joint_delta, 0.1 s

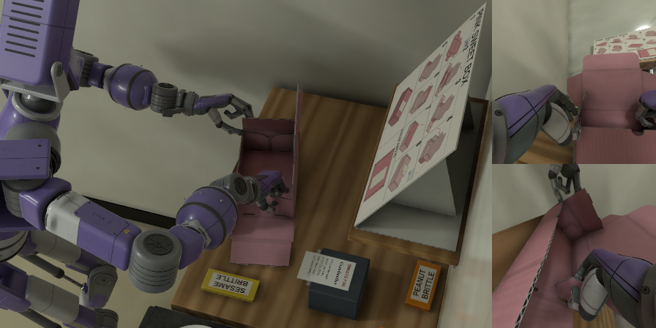R joints 111 44 -102 102 42 -31 20, 599 -79 873, 43 -7 -90, 50 85 17, 0, tips 15 37 105, 19 50 108, 7 46 61, -10 43 56. L joints 36 51 -29 122 -13 -26 95, 541 149 918, 58 -56 -59, -79 -20 -59, 19, tips 15 -36 121, 22 -74 125, 6 -66 122, -10 -40 61. Torso joints 394. Base. Camera 418 -1266 2304, 6 68 -73, 99 -13 -4

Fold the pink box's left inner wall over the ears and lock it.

R490496493488501511497501t506523484i505480482m500499501r500499501 L527509475485504528478502t500506503i501506500m500499501r500500497 B500500500
